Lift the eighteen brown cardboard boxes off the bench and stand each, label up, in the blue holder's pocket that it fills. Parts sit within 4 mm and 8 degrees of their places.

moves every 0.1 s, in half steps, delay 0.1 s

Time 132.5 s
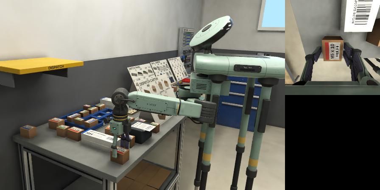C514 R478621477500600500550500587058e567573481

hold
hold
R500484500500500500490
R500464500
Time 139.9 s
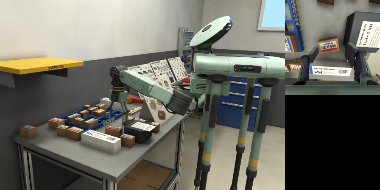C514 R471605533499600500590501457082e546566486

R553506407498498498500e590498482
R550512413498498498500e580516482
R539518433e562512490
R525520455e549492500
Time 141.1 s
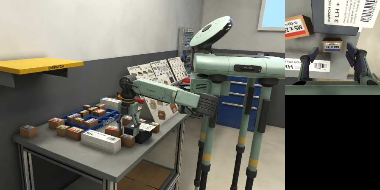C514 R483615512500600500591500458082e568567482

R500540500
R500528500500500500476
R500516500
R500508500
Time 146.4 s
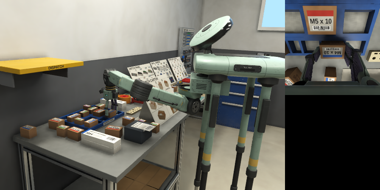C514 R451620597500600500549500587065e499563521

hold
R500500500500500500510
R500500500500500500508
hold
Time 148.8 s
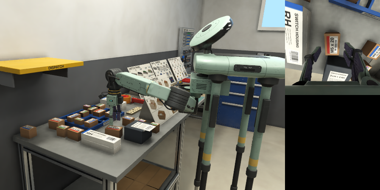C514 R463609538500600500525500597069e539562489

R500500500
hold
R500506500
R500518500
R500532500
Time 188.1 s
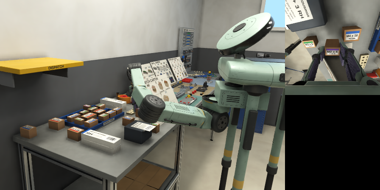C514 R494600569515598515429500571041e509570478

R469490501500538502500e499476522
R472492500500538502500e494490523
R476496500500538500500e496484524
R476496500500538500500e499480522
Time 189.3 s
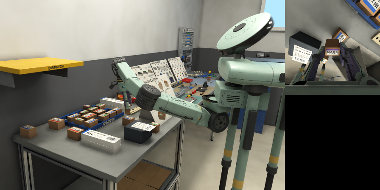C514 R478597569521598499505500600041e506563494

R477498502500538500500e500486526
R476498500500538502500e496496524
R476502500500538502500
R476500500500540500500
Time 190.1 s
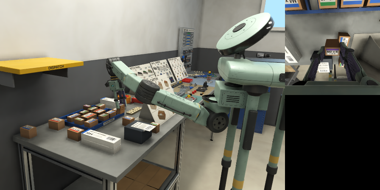C514 R468597570517598488558500581041e506559505

R475500502500538500500e499502520
R475500502500538500500
R476500500500540500500
R476500500500538502500
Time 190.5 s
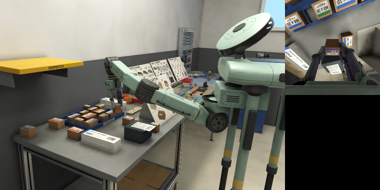C514 R462597570514598483579499561041e505560510

R476500500500538502500
R475500502500538500500
R475500502500538500500
R476500500500538500500
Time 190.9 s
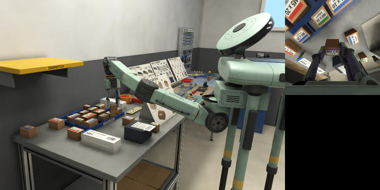C514 R456597570507598480594499533041e505560513

R476500500500540502500
R475502502502540502500
R475502502502538500500
R476502500500538500500
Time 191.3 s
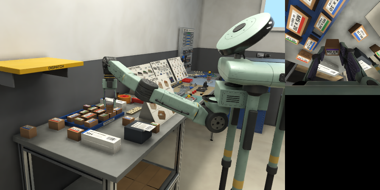C514 R452598570502598479600500508041e505561515

R476502500500538500500
R473502502500538502500
R473504502500538502500
R469506501500538500500
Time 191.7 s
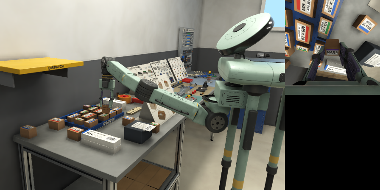C514 R446598570496598480598500479041e505561516

R461510502500538500500
R457516503500536500500
R465524503500524502500
R475526502500512502500
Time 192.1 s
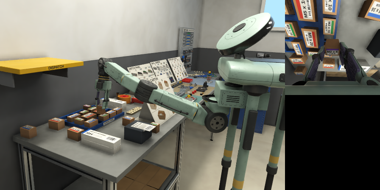C514 R438601571491598481589499454041e504563519

R488518500
hold
R500500500
hold
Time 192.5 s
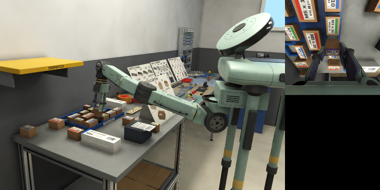C514 R436604571490598482587500451041e504565520

R500502500
R502516500
R502534500
R500542500
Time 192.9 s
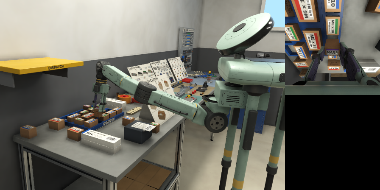C514 R436606571490598481587500451041e503566518

R500540502
R500532500
R500528500
R500528500
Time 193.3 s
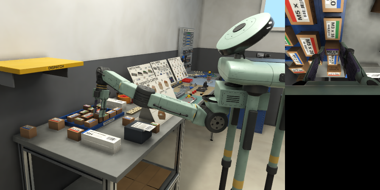C514 R436614571490598481587500451041e502570516

R500526500
R500516500
hold
R500500500
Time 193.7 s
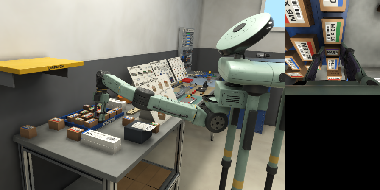C514 R436619571490598481587500451041e502571516

hold
R500500500500500500510
R500500500500500500509
hold
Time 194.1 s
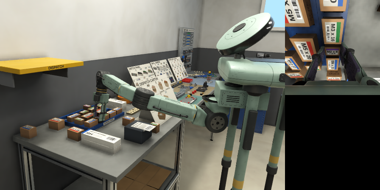C514 R436619571490598482587500451048e502571516

hold
R500496500
R500476500
R506456499500502500513
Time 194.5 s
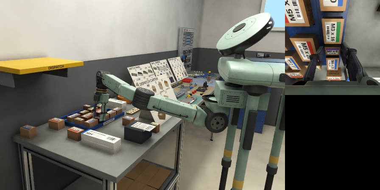C514 R436617571490598482587500451050e502570516

R530452489
R555456474500504502500
R577464460500506502500
R586468453502506500500
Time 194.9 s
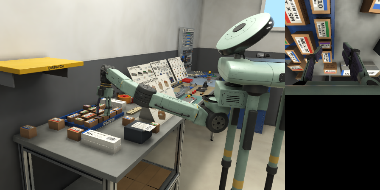C514 R446608566487598482586502448063e504564504

R595472450502506498500
R597472453502508498500
R600476457503508496500
R601480463503506496500e527492431
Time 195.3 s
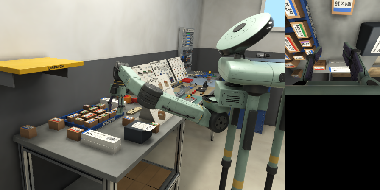C514 R467602557486598485582503443063e510559484

R604484472e525494445
R606488480498502498500
R609496489
R608504495497498495500
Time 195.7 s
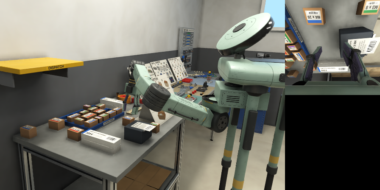C514 R489599552485598485581504442063e516557475

R609516503497494495500
R604526510497492495500
R596534519
R583534525
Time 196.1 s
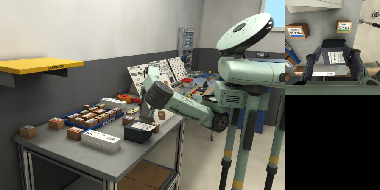C514 R513605555487598483583501445063e517554475

R563528522
R541518513
R519510505
hold
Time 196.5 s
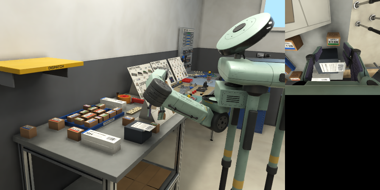C514 R520608557488598483583501445063e515553479

R500500500500500498500
R500500500
R500502500
R500512500
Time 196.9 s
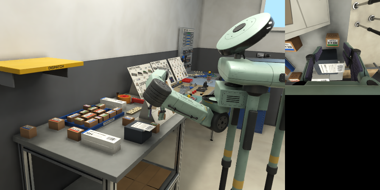C514 R520609557488598483584500445063e515554479

R500526500
R500540502
R500546500
R500540500
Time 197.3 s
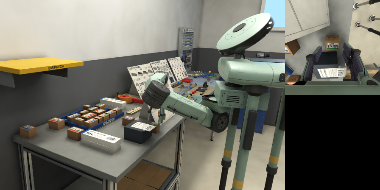C514 R520616557489598483583500445063e514557479

R500526500500500500476
R500516500
hold
R500502500
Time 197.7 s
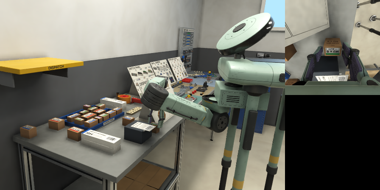C514 R520620557489598482583500445051e513558479

hold
hold
hold
hold
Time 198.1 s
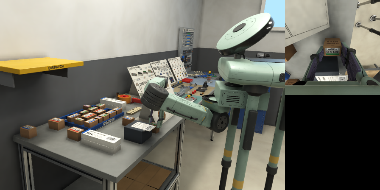C514 R520620557489598482583500445047e513558479

R500484500
R500466500
R500440500
R496420497
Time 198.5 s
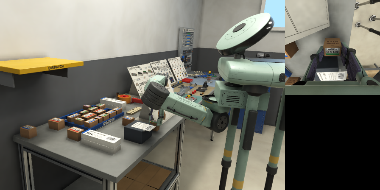C514 R520613557488598483583500445047e514555479

R484410485500498500500
R468412471500494500500
R449428453500488500500
R434450441498482500500
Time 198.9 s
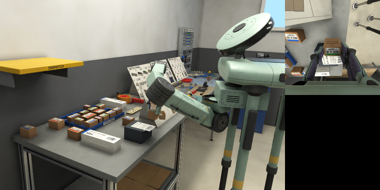C514 R514595551489598483586500449047e520551473

R426472433498480500500
R420484429498478500500
R422496429500478502500
R421502427500478502500
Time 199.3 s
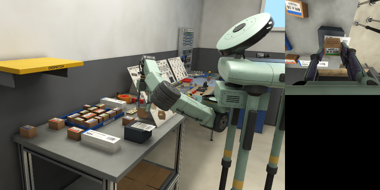C514 R496591535493598481594500465047e524554464

R419506426498478502500e525500468
R420510429498480502500e528484476
R426518433500484502500e520496479
R438528444500488502500
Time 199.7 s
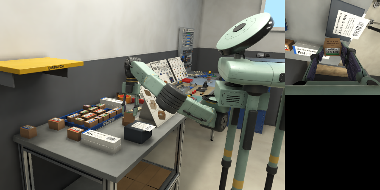C514 R481593522496598480597499476047e528554458

R458534461
R479532480
R493518495
R498506500
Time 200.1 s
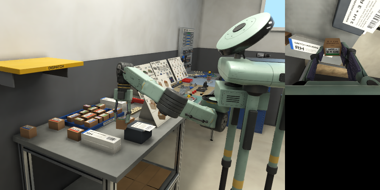C514 R475599516496598480598500479047e528557456

hold
hold
B501500499
B507502493
B520505481
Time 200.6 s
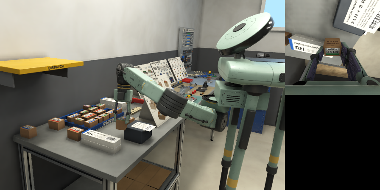C514 R474599518495598480598500478047e527558457

B535508468
B546510458
B554512450
B558513445
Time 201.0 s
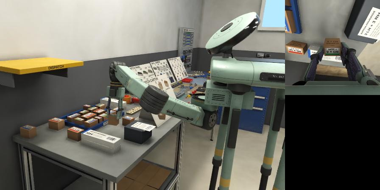C514 R459599537493598480594500467047e504558471

B558512445
B553511450
B547510457
B534508468
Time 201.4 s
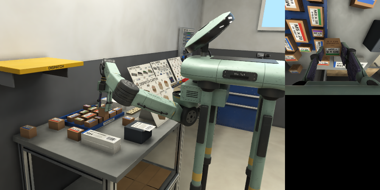C514 R442600565491598481588499453047e477557493

B521505480
hold
hold
hold
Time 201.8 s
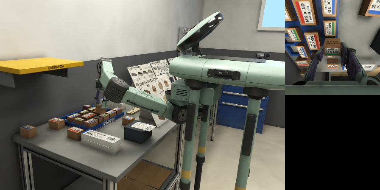C514 R440599572490598482587500450047e471557498

hold
hold
hold
R489496506
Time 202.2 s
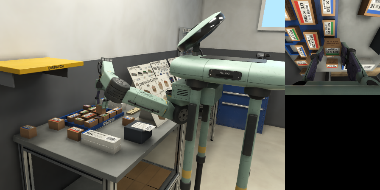C514 R440599572490598482587500450047e472558498

R471494514
R450494522
R434496530
R421496538
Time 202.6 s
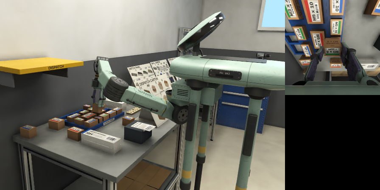C514 R430598576491598482587499451047e468558506

R413498541
R410500542
R408500544
R408502544
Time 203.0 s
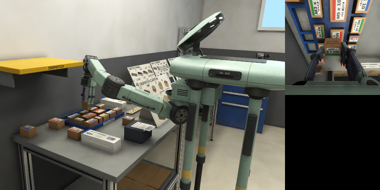C514 R411598585491598482587498451047e464559523

R410508542
R415514539
R426520535
R452522525
